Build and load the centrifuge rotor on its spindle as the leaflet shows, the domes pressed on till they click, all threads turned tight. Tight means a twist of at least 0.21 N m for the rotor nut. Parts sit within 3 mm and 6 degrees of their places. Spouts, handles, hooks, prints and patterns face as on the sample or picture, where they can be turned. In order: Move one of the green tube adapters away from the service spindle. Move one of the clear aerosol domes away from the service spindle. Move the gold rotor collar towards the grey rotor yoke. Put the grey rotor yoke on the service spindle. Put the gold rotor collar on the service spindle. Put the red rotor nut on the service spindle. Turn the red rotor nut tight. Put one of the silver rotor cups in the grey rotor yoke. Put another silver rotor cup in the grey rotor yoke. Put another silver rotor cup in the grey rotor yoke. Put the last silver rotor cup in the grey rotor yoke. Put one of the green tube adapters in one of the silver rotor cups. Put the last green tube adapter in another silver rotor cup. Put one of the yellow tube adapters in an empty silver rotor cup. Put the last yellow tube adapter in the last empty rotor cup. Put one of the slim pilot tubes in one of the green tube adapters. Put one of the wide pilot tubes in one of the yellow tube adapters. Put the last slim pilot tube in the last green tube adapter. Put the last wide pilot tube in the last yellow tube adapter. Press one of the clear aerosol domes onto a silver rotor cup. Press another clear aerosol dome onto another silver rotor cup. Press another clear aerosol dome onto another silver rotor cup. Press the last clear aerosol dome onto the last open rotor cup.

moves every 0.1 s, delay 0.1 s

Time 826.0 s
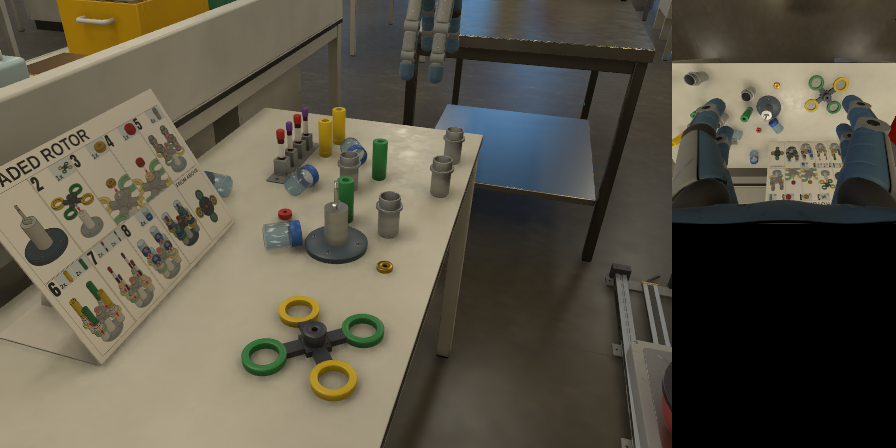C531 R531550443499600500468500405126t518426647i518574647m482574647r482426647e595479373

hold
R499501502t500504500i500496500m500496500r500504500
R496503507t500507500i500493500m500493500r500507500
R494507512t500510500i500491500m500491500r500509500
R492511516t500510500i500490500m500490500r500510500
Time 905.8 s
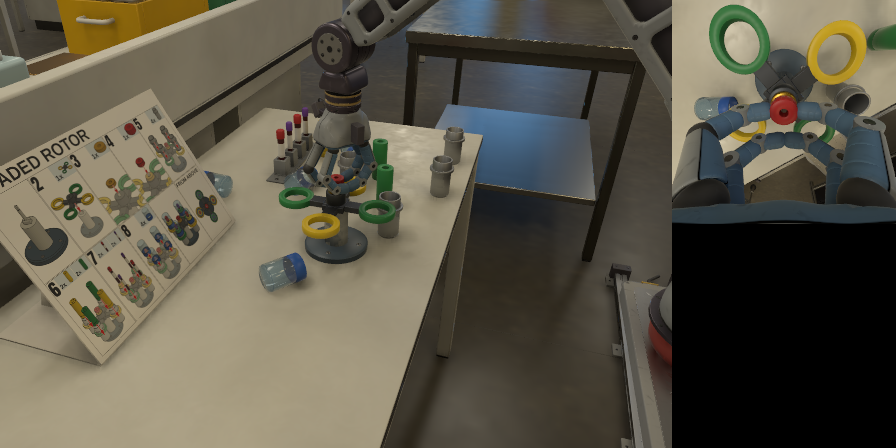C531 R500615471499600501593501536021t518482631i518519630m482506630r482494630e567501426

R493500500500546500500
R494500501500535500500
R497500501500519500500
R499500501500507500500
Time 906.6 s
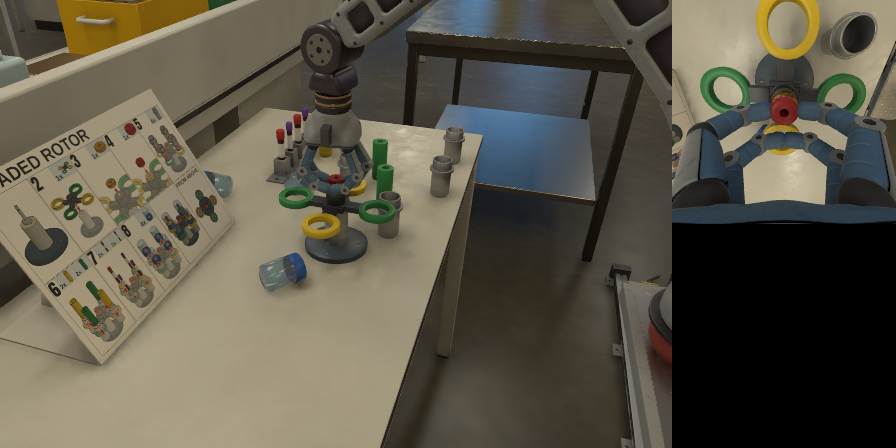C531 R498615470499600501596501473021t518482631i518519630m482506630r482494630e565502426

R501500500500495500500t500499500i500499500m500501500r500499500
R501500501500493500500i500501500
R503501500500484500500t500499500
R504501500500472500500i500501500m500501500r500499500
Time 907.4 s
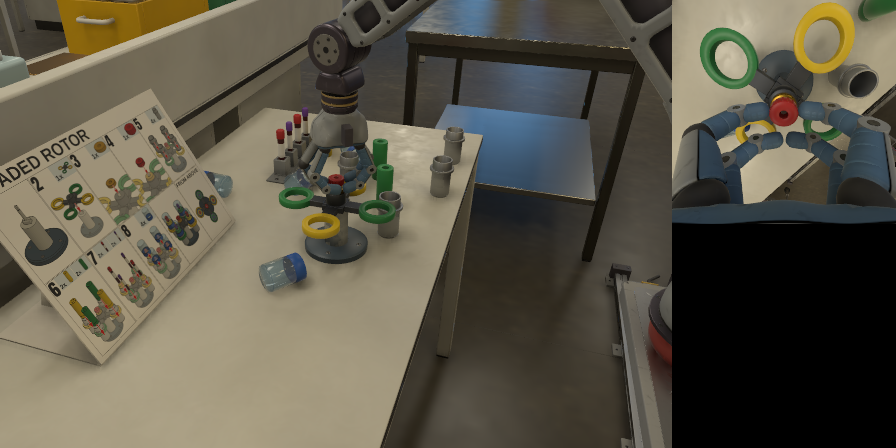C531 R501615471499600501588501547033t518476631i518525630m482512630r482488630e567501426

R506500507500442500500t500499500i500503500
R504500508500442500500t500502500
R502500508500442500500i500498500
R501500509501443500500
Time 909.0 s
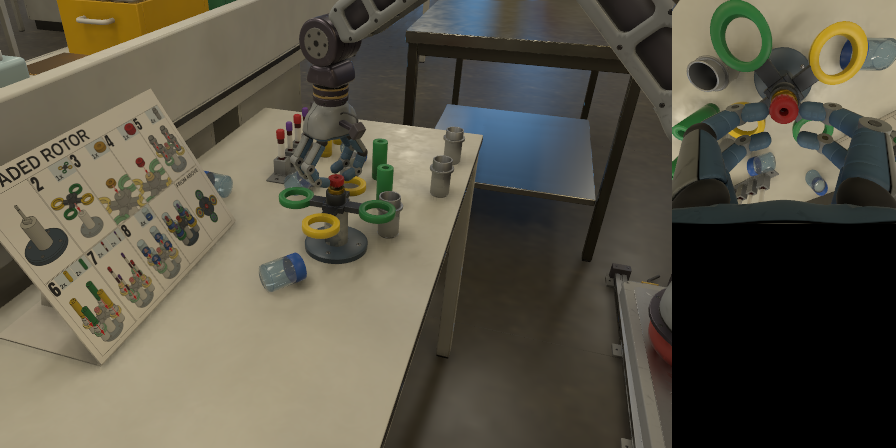C531 R496615478499600500424499435028t518478630i518522630m482521630r482478630e564506430

R497499493500452500500t500502500i500500501m500495500r500505500
R499500494500463499500t500503500i500501500m500495500r500505500
R500500497500479500500t500498500m500495500r500505500
R500501499500493500500m500495500r500505500
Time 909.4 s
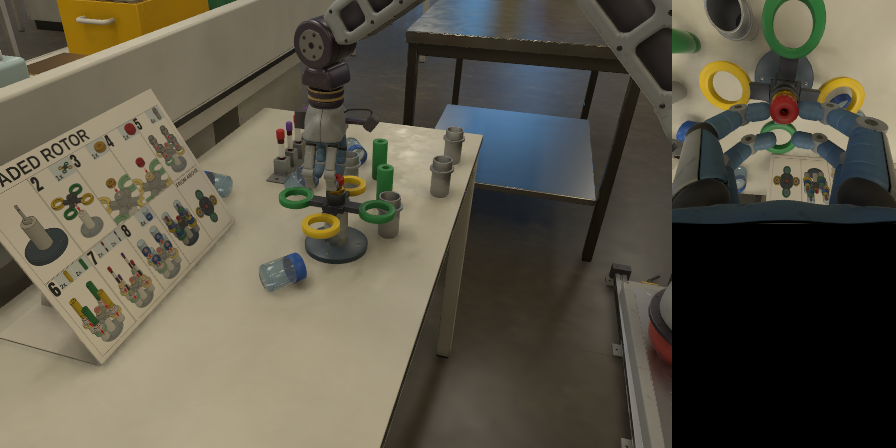C531 R494615475499600500489500401025t518481631i518522631m482515630r482485630e563505429

Rm500495500r500505500
Rm500495500r500505500
Rm500495500r500505500
Rm500495500r500505500
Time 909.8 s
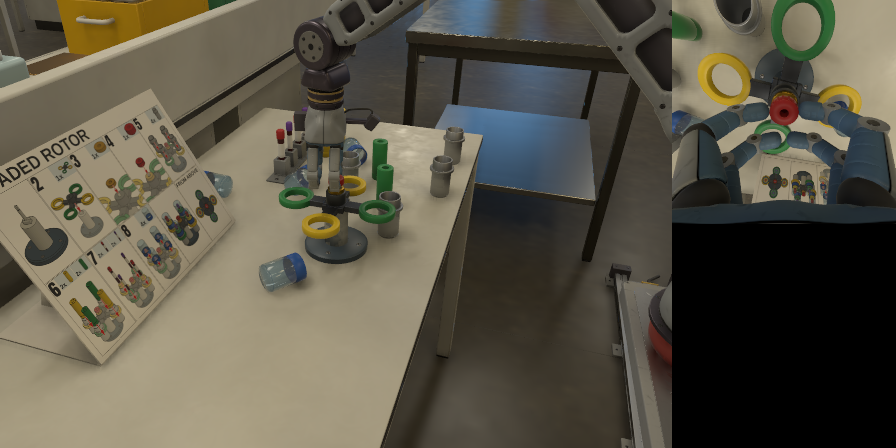C531 R494615475499600500491500400028t518478631i518522631m482509630r482491630e563505429

Rt500503500m500498500r500502500
R500500500500501500500t500506498i500495498m500497497r500503497
R500500501500503500500t500508497i500490496m500493494r500508494
R500500502500512500500t500509496i500487494m500489493r500511493
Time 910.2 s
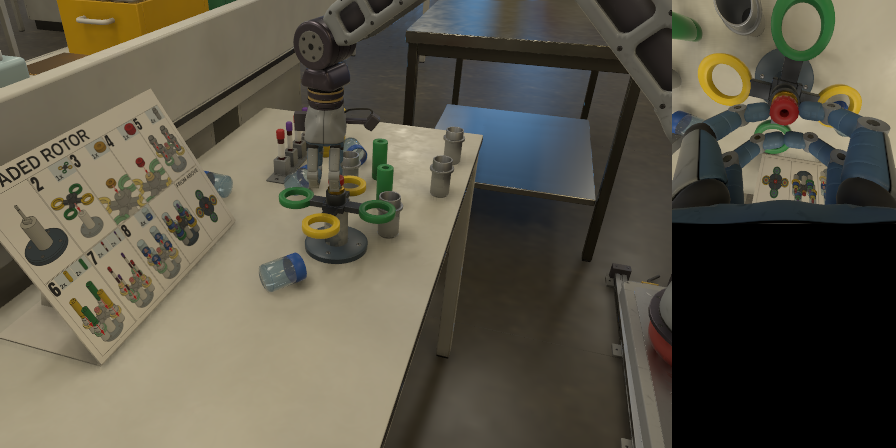C531 R494615475499600500490500400024t518481630i518521630m482506630r482493630e563506429

R500499503500522500500m500490494r500510494
R501499505500536500500t500509496i500487494m500489494r500511494
R503500507500548500500t500510496m500488494r500512494
R505500507500553500500i500487495
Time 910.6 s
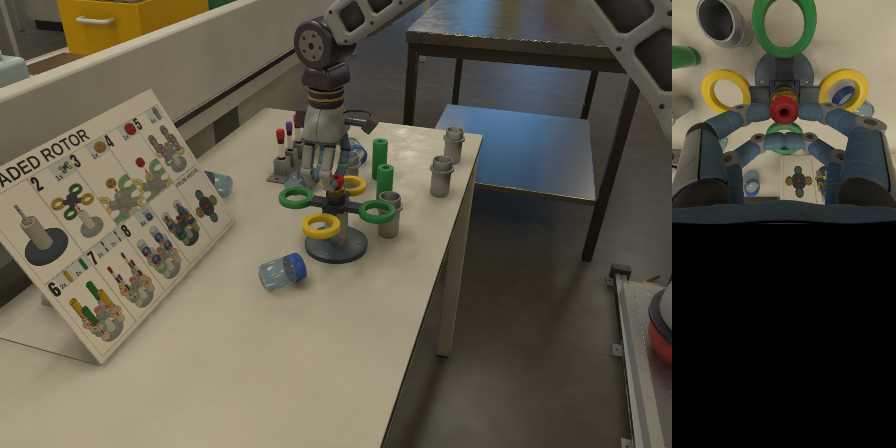C531 R495615477499600500450500413022t518482630i518520630m482506629r482494629e563506430

R506500505500554501500
R507500504500554501500
R507500502499554500500
R507500501499554500500
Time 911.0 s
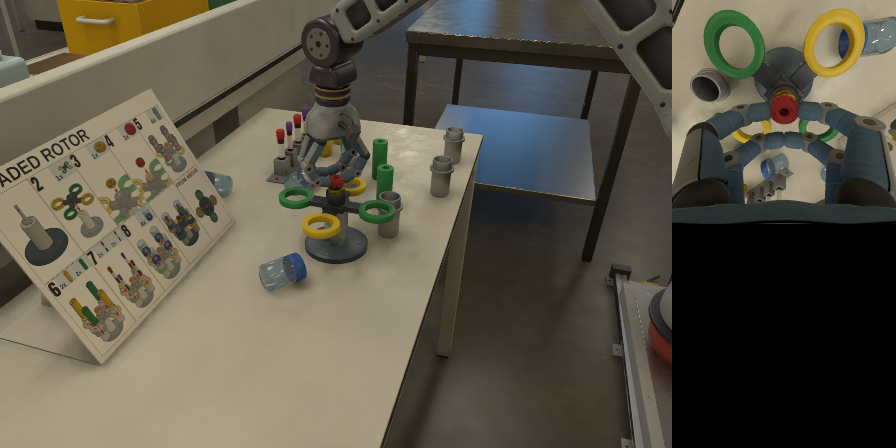C531 R498615479499600501403499476021t518482631i518520630m482505630r482494630e565505431

R507500499500554500500
R507500498500554500500
R506500496500555500500
R505500495500555500500
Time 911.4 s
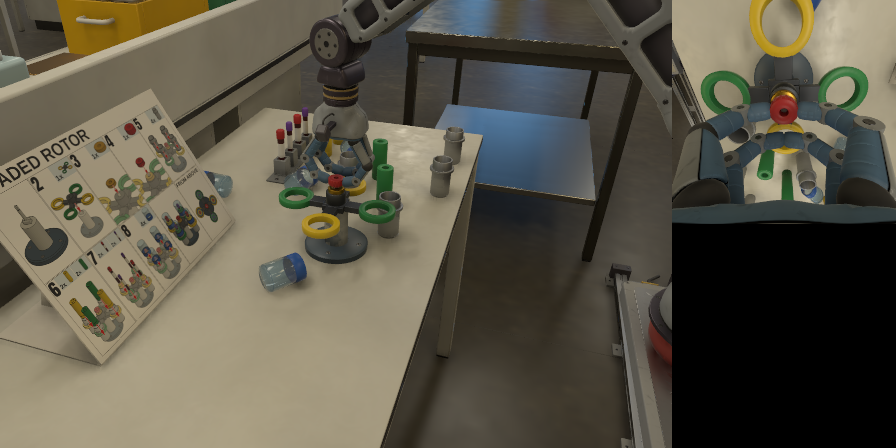C531 R501615479499600500416499554021t518482631i518519630m482505630r482494630e567503430

R504500494500554501500
R503501493500554501500
R501500492499554500500
R499500492499555500500
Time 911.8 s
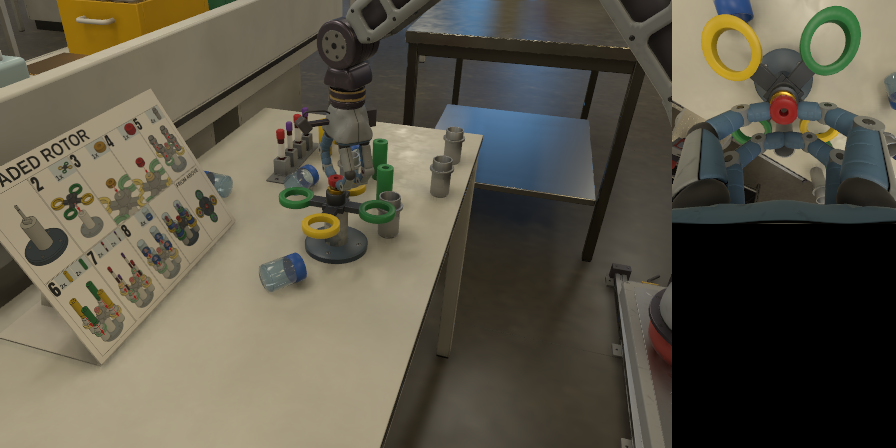C531 R503615476499600501481499598021t518482631i518519631m482505630r482494630e568501428

R498501492500555500500
R496500493500554500500
R495500494500554500500
R494500495500554500500
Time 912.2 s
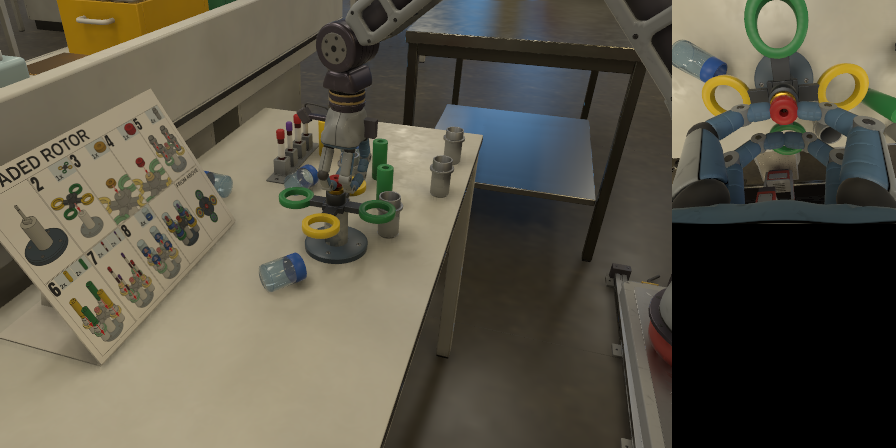C531 R503616472499600500558500581021t518482631i518519631m482505630r482494630e568500426

R493500496499554500500
R492500498499555500500
R491500499500554500500
R493500501500546500500
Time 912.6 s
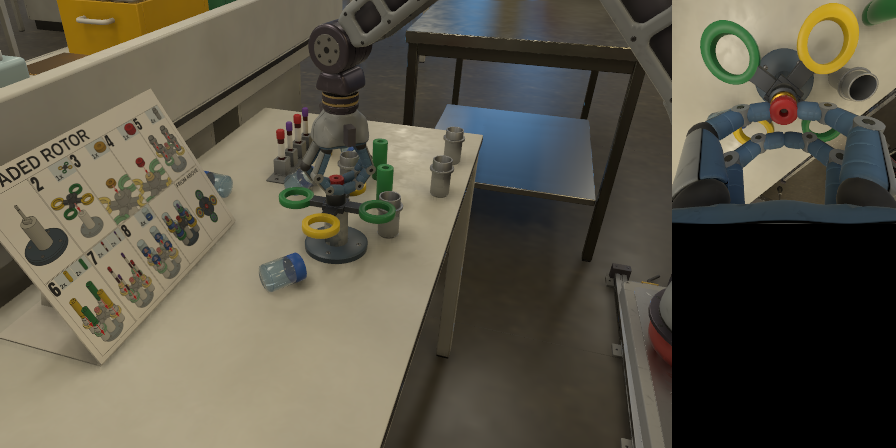C531 R499616470499600500599501513021t518482631i518519631m482505630r482494630e566502426

R494500501500536501500
R497500501500521501500
R499500501500508500500
hold
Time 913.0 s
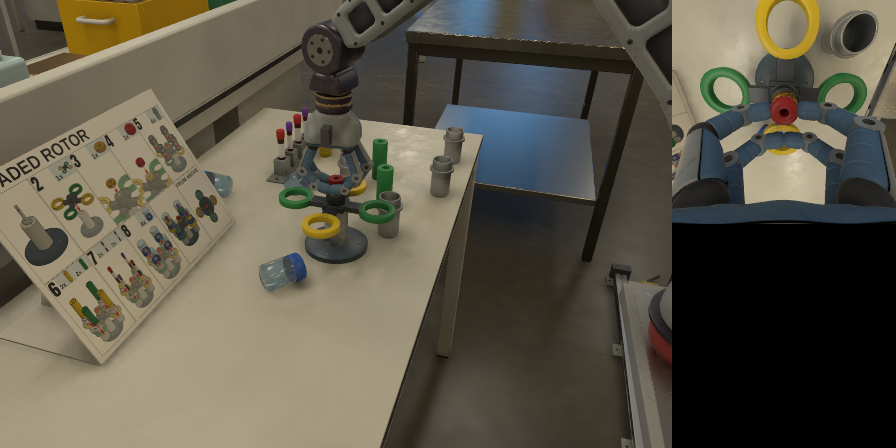C531 R497615471499600500595501469021t518482631i518519631m482505630r482494630e565502426

hold
R500500501500498500500t500508495i500490495m500491494r500510494
R501500500500497500500t500503498i500496498m500496498r500504498
R501500500500496500500t500499500i500499500m500500501r500500501
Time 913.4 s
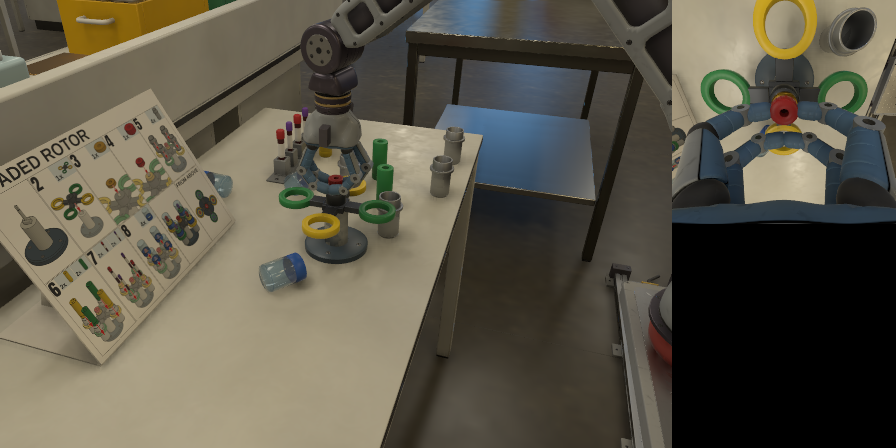C531 R497616471499600500595501470021t518482631i518520631m482505630r482494630e565502426

R501500500500493500500i500501500m500501500r500499500
R502501500500484500500t500499500
R504500500500473500500i500501500m500501499r500499499
R507500500500460500500t500497500i500502500m500502500r500498500
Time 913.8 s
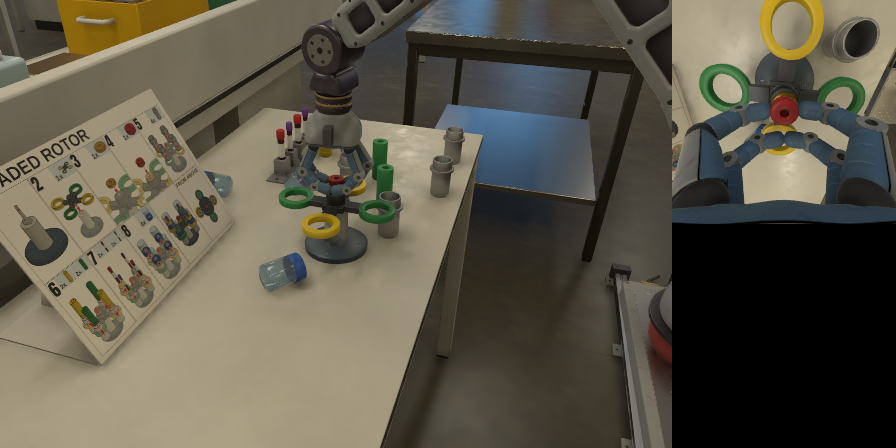C531 R498616471499600501599501487025t518480631i518522631m482507631r482492631e566502426

R508500501500450500500t500495500i500506500m500508500r500492500
R507500503500447500500t500491501i500508500m500514500r500486500
R507500505500446500500t500495500i500507500m500515500r500485500
R507500506500445500500t500499499i500503500m500511500
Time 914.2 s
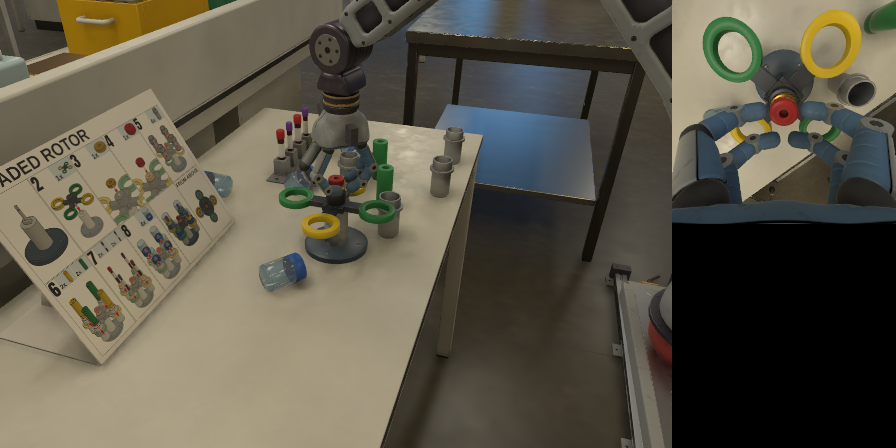C531 R501616471499600500582501557039t518473632i518528631m482517631r482483631e567501426

R505500507501445500500t500503499
R503501507501446500500i500498499
R501500508500446500500
R500500509500446499500i500497500
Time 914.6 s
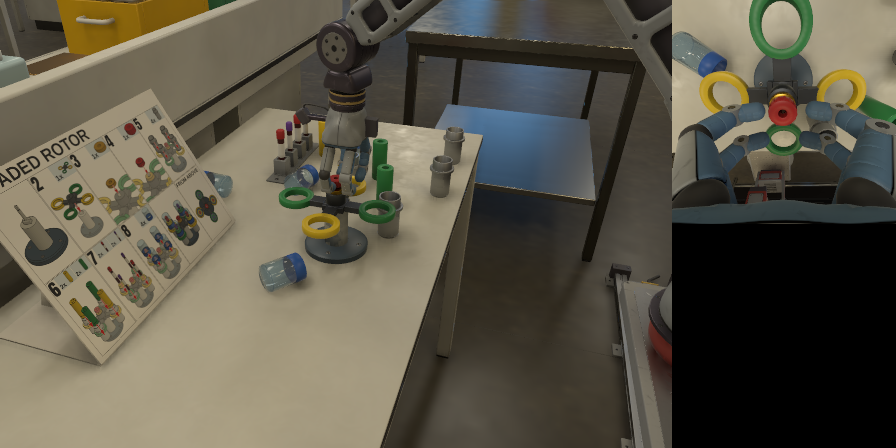C531 R503616474498600500514500599038t518475631i518529631m482525631r482475631e568501428

R498500508501445499500i500497500
R496500507501445500500i500497500
R495500507500446500500
R494500506500446500500
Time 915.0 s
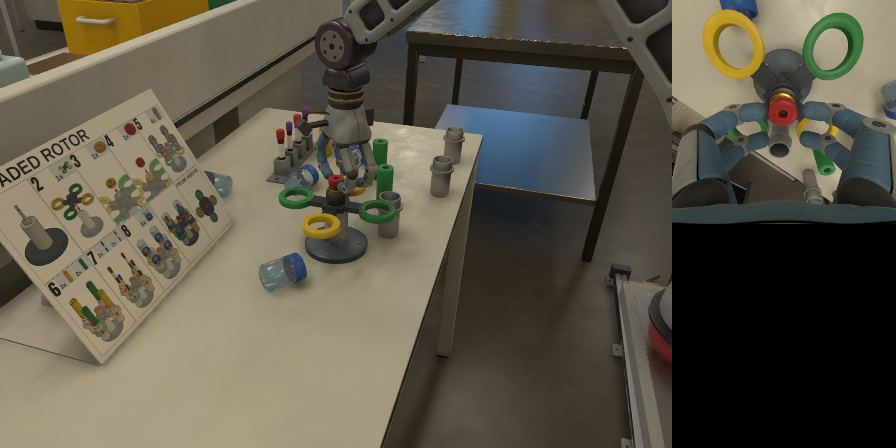C531 R502616478499600501437499578035t518475631i518526631m482525631r482475631e567503430

R493500504500446500500
R492500502500445500500
R492500501500445500500
R492499500501446500500
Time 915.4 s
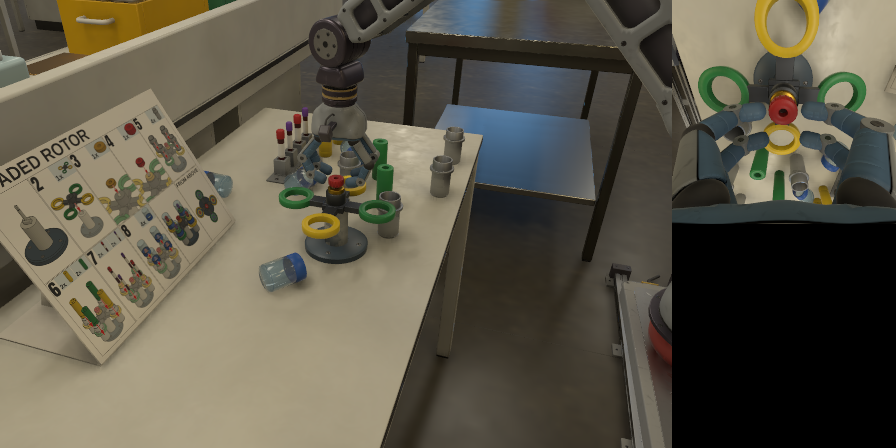C531 R499616479499600500400499507034t518475631i518525631m482525631r482475631e565505431

R492500498501446500500t500501500i500498500m500498500r500502500
R492500496501446500500t500504500i500495500m500495500r500505500
R494500495500446500500t500504500r500505500
R495500493500445499500t500504500i500495500m500495500r500505500
